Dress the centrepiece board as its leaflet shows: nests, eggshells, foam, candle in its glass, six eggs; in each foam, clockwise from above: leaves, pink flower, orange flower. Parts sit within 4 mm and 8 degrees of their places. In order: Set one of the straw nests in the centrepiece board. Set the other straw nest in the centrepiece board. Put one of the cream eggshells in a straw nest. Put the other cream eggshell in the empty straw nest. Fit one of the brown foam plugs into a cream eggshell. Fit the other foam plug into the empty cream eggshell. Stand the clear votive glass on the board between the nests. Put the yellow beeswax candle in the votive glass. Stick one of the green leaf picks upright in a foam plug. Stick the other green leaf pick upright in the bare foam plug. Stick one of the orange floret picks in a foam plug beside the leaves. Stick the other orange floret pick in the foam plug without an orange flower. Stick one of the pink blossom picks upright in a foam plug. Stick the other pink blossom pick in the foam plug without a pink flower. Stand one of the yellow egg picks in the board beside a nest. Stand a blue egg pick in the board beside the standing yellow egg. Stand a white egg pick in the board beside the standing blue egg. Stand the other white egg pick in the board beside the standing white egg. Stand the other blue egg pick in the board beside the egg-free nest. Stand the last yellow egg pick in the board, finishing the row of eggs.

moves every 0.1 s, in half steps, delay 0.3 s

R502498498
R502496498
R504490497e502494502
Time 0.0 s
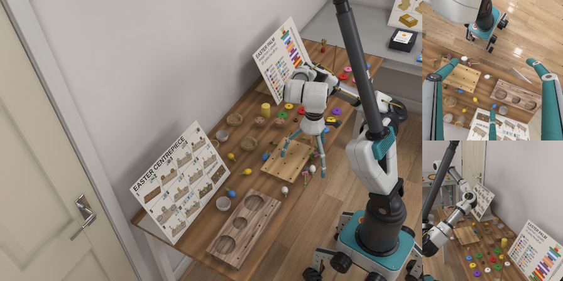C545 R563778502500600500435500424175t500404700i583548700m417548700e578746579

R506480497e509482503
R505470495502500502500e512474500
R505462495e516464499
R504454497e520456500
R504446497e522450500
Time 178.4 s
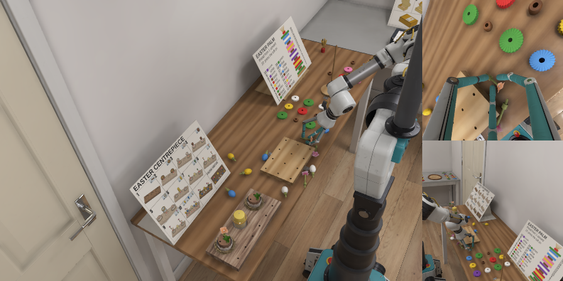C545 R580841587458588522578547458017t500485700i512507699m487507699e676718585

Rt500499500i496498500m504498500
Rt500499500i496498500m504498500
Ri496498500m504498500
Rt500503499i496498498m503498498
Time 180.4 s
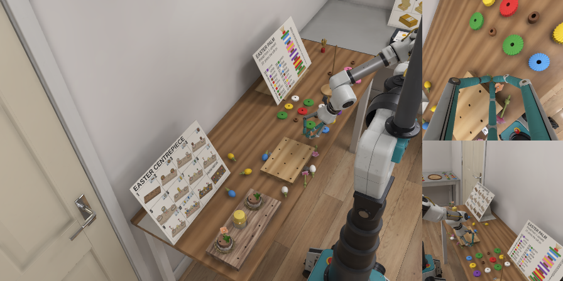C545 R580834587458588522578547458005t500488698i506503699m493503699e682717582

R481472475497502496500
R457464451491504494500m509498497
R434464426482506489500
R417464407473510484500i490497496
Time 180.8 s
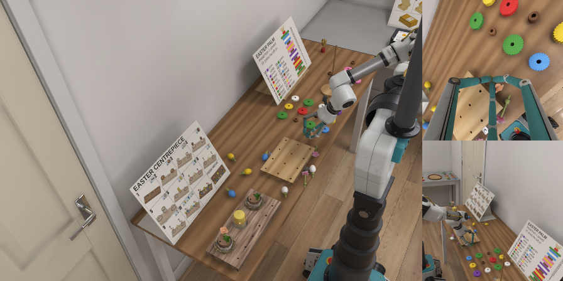C545 R579832586459589522578546458005t500489698i506503699m493504699e681717582

R409464400468512479500
R407466399463514474500e352498550
R409468400460514470500i491498497e349496541
R410470404458516469500m510499497e346496527
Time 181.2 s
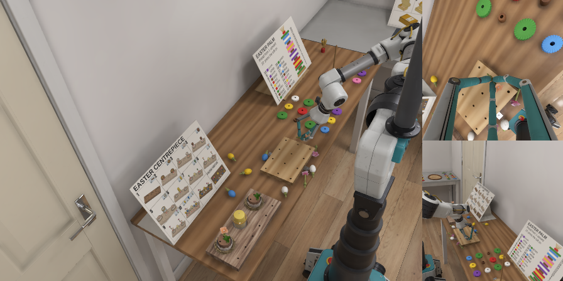C545 R568827573466593513579535449004t500489698i506503699m494503699e664718591

R410472406458516467500
R410474406459518465500t500501500
R410474406459518465500m509498497
R412476404461518464500
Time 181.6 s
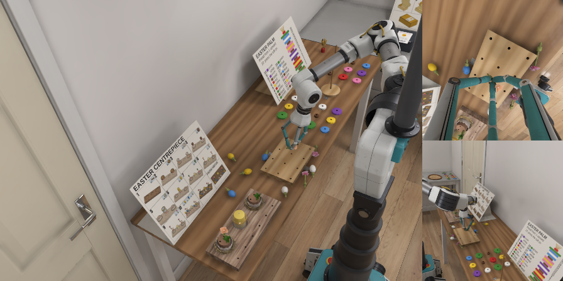C545 R551821553487598489576503435004t500489698i506503699m494504699e635717597

R412476404461518464500
R412480402463516462500e367536462
R407480401465514463500
R407484399469514465500
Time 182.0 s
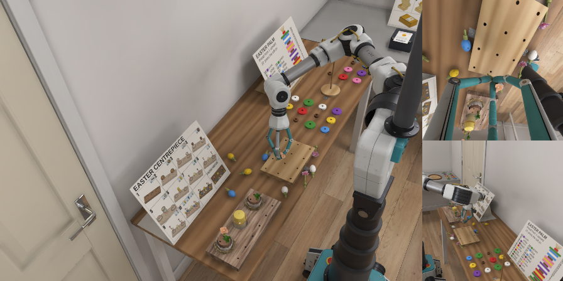C545 R536817534507594465566470431004t500489698i506503699m494504699e609722594

R409488396474512468500
R416500401479510473500i490498497
R428514413484508480500
R453530443490504488500
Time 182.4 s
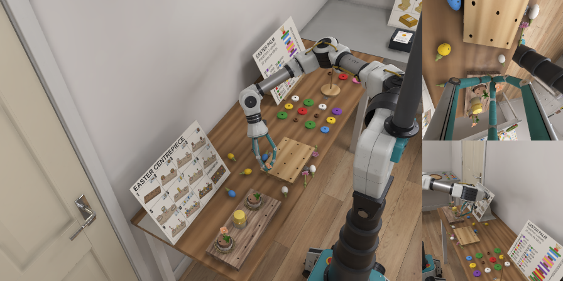C545 R521813516523581446549443435004t500489698i506503699m494504699e584729584

R479538471i490498496
R494530491
hold
Ri491499497m509499497
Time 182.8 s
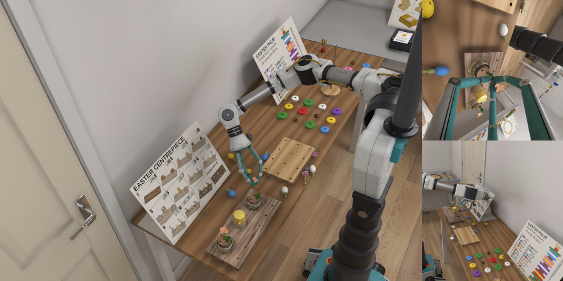C545 R511817504530574440541433438004t500489698i506504699m494504699e571737573

hold
hold
R502498498
hold
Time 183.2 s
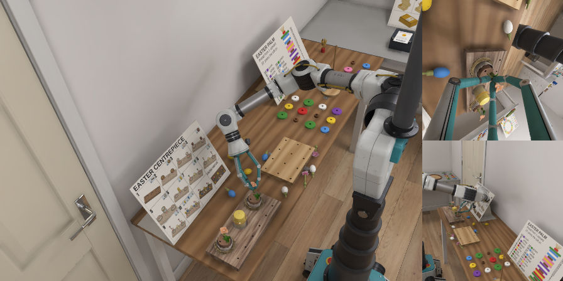C545 R511819504529574439541433438004t500489698i506504699m494504699e571738573

hold
R502500500504500501500
R500504502507500503500
R500506502
R500508500
R501510494502502500500
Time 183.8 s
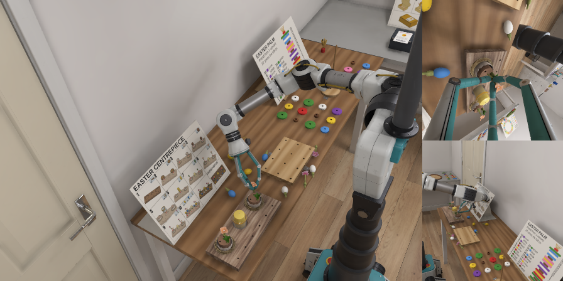C545 R511820504529575441542435437004t500489698i506504699m494504699e571738573

R500510490
R501510492
R501510496
R502510498
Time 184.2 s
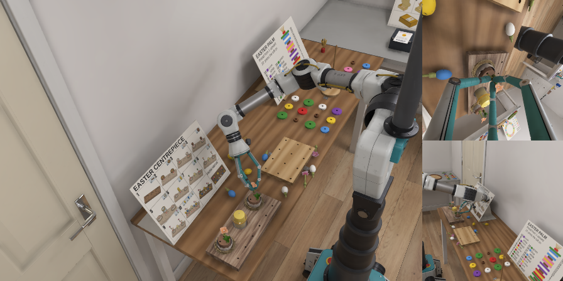C545 R511822504528576442542435436004t500489698i506504699m494504699e571738573

R502510498
R502508498
hold
R500502498
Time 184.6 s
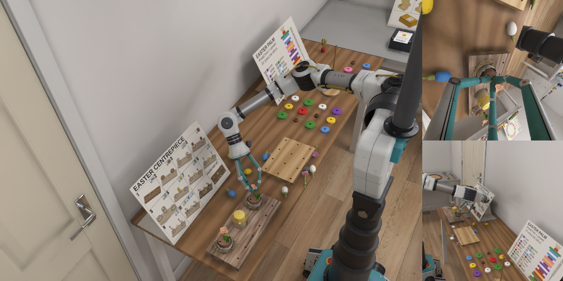C545 R511824504528576442542436436004t500489698i506504699m494504699e571739572

hold
hold
hold
Ri493499497m507499497
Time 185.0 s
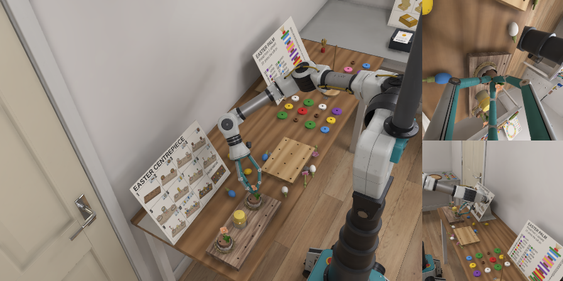C545 R511825504528576442542436436004t500489698i506504699m494504699e571740572

Rt500501500i498500499m502500499
Rt500499500i501500500m499500500
Rt500498500i501501500m499501500
Rt500497500i501501500m498501500
Rt500497500i502501500m498502500
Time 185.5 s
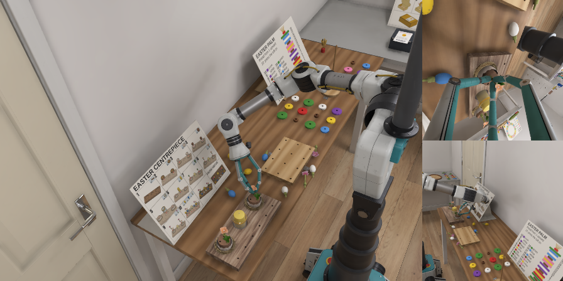C545 R511825504528576442542436436005t500489698i507504699m494504699e571740572

Rt500494500i506504500m494504500
Rt500488501i512507500m488507500
Ri512507500m488506500
Rt500495501m492504501
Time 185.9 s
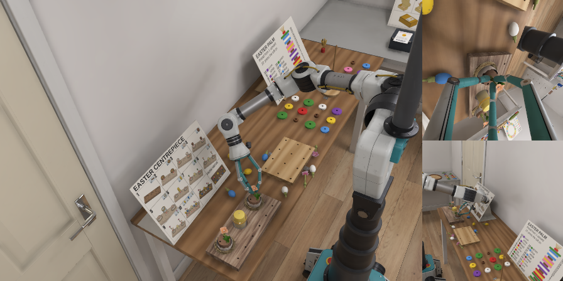C545 R511825504528576442542436436013t500484698i510506699m490506699e571740572

hold
hold
R500498498
R495496507
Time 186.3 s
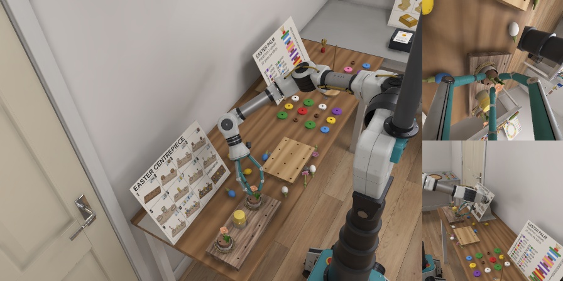C545 R511825504528576442542436436037t500475699i521513699m479512700e571740572

R487496519
R479492530
R474488537
R477480532
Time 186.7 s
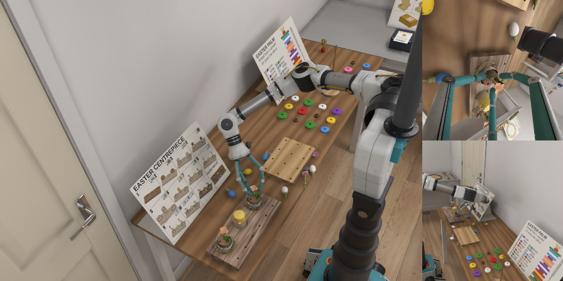C545 R510825505528576442542436436037t500475699i522513699m479512700e571740572

R484478523
R492484512
hold
R500496500
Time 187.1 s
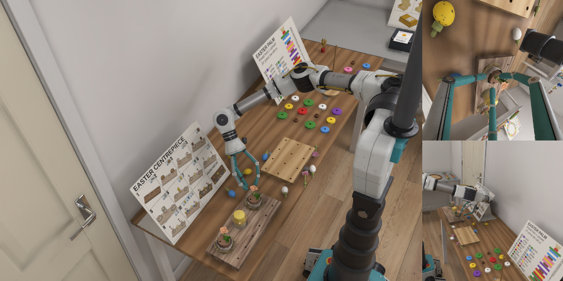C545 R506823511528576442542435436037t500475699i522513699m479512700e569739571

hold
hold
hold
hold
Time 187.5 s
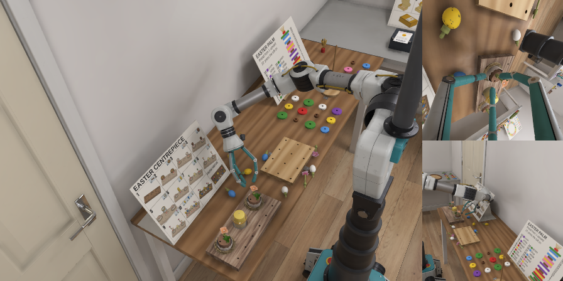C545 R505821512528576442542436436037t500475699i522513699m479512700e569738571

R510486498
R525474504504502501500
R557472512513508502500
R589478519523516504500
R614486525536526506500e606432583
R622490525542534509500e615420577
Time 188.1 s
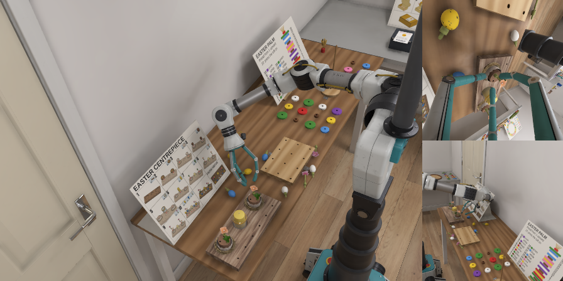C545 R509818513527578443541438433037t500475699i522513699m479512700e573735575

R626494523545540512500
R625496519545544514500
R623498517544546519500
R621500517542546521500
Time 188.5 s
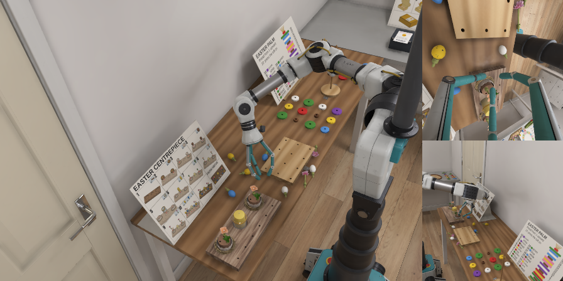C545 R526818519515589458531455416037t500475699i522513699m479512700e593722589

R623504519539544524500
R623508521534542522500
R614518523528536521500
R595528522522530519500e596546505
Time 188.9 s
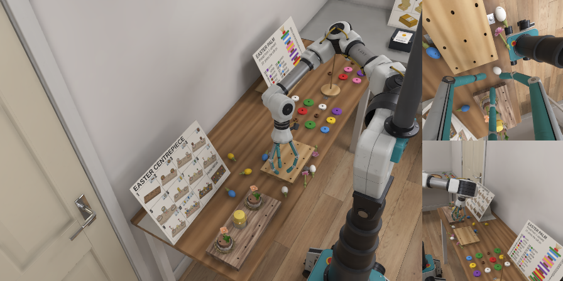C545 R550819525492599485506486401037t500475699i522513699m479512700e611711595

R559538514514520512500e576562503
R526540508i499499500e546560498
R502530502
hold
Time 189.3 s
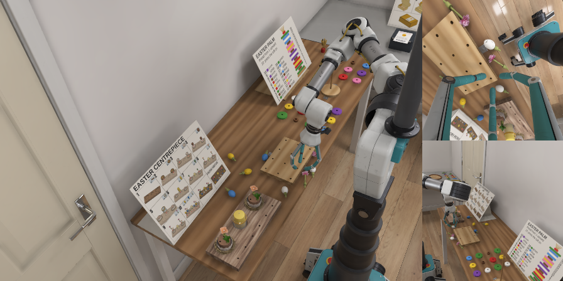C545 R566823530479598501489498401037t500475699i522513699m479512700e627717597

hold
hold
hold
hold
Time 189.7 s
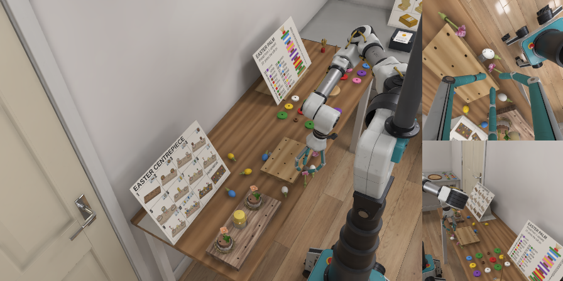C545 R567828531478598503486500401036t500475699i521512699m479512700e628722596

hold
R511512502500502500500
R517528507500504502500
R522540510500506502500
R516542509500506502500
R507540505e526530495
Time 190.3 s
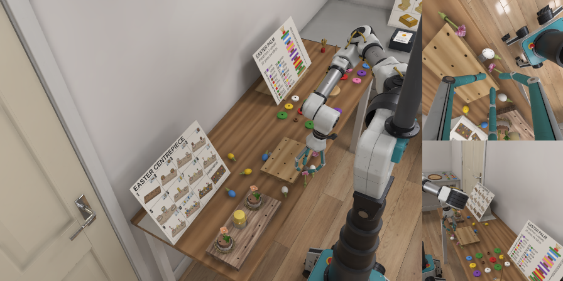C545 R568829532478598503485500401036t500475699i521512699m479512700e630723596

R500534502e517530493
R496526499
R496518499
hold
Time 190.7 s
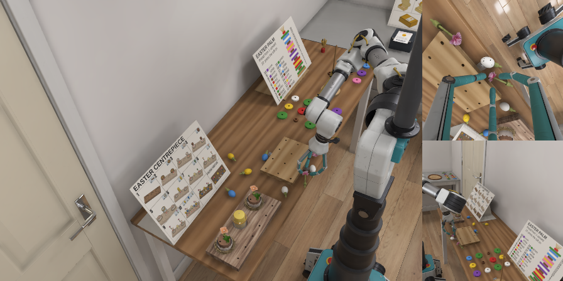C545 R570837534477597504482500402036t500475699i521512699m479512700e633728596

hold
hold
Rt500502500i498499500m503498500
Rt500505500i496498500m505497500
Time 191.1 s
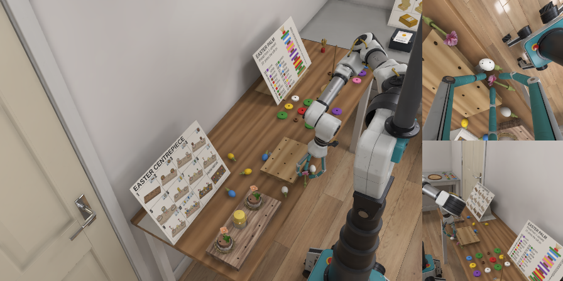C545 R569840534477597504482500402036t500475699i521512699m479512700e633730595

hold
Rt500505500i496498500m505497500
Rt500505500i497498500m505497500
Ri497498500m505497500
Rt500505500i497498500m505497500
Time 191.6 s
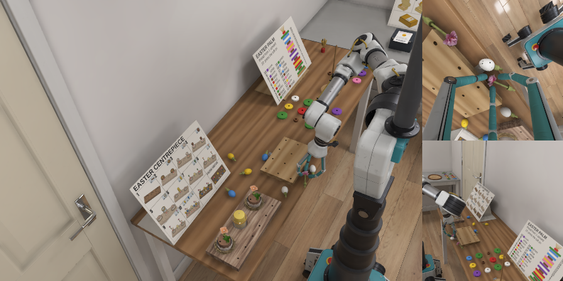C545 R569840534477597504482500402027t500480699i517510699m483510700e633730595

Rt500500501i497498500m501500499
Rt500499500i496498500m500500499
Rt500503499i498499500m504497499
Rt500509497i495497498m510494497
